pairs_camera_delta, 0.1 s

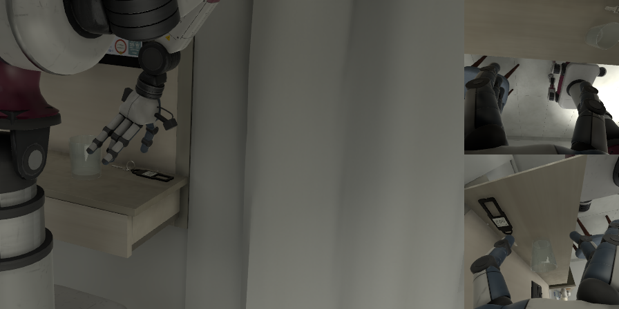R -233 -8 1316, -35 85 40, -51 18 -84, 94, tips 0 -57 145, 23 103 129, 0 55 146, -23 103 129. L -571 -225 1335, -5 95 29, 92 16 -36, 126, tips 0 76 145, 23 -74 147, 0 -74 147, -23 -74 147. Camera 480, 5 -95 -29

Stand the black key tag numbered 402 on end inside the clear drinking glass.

R: position x=-10 y=+21 z=+36 rotation rx=+1.6 ry=-3.0 rz=-0.3 grip=+1 thumb thumb_x=+0 thumb_y=+0 thumb_z=-1 index index_x=+0 index_y=+0 index_z=+0 middle middle_x=+0 middle_y=+0 middle_z=+0 ring ring_x=+0 ring_y=+0 ring_z=+0 | L: position x=+1 y=+0 z=+0 rotation rx=+0.0 ry=-0.1 rz=+0.1
